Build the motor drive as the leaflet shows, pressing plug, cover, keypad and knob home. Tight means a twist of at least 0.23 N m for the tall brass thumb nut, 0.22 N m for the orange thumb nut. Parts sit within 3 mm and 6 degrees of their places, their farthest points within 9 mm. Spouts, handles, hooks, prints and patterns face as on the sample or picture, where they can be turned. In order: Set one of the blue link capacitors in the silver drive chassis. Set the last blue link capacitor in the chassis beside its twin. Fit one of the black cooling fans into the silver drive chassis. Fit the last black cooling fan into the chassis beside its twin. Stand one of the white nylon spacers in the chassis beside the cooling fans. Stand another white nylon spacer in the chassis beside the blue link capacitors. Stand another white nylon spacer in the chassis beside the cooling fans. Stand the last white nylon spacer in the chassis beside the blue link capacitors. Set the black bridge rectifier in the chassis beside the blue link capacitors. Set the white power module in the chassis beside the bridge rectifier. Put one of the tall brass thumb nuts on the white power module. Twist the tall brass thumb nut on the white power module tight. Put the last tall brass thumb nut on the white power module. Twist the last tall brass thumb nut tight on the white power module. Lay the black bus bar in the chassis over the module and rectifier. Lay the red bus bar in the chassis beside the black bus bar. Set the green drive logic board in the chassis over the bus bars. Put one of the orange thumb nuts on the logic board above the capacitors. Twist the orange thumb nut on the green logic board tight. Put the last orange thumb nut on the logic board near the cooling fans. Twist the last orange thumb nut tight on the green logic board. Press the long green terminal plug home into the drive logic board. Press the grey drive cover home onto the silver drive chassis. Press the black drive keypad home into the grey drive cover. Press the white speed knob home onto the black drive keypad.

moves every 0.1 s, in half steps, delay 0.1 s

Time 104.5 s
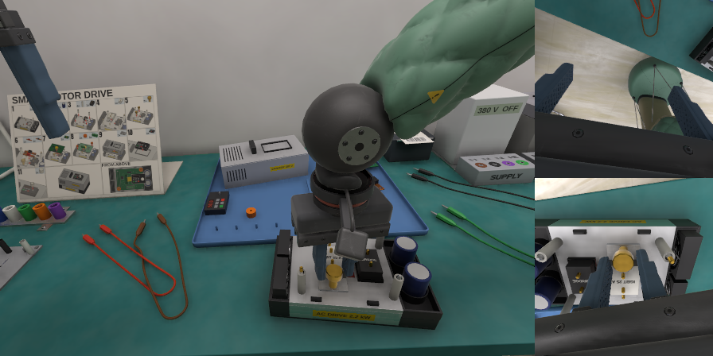C533 R518583314500600500405500470029e625460313 L436521304500600500599500517110e395481186

R504498498502396500500
R502498498502394500500
R502498498500394500500e521570559
R502498500500396500500
R502498500500394500500e515566547
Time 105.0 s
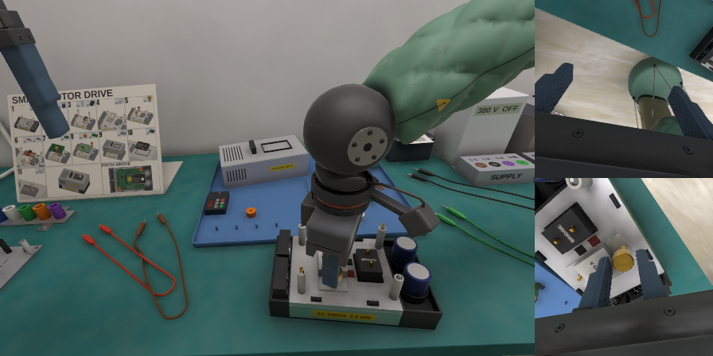C533 R518583314500600501474501403029e633476327 L436521304500600500599500517110e395481186

R502498498500394500500
R502496498500394500500e510564541
R502498498500394500500e508560538
R502498498500394500500
R502498498500394500500e504560534
